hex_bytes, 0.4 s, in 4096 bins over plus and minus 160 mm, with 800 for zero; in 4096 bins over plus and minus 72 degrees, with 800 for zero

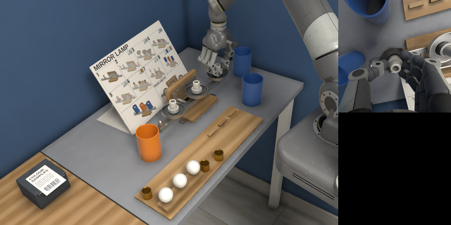R 123 831 1324, -3 100 -2, -83 -3 -55, 34, tips 0 -28 175, 30 23 177, 0 30 178, -30 23 177. Base. Camera 948, -6 62 78, 100 9 0

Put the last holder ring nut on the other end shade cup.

80280080A7FB7D4D45DF4800800800800800800800800800800800800800800800
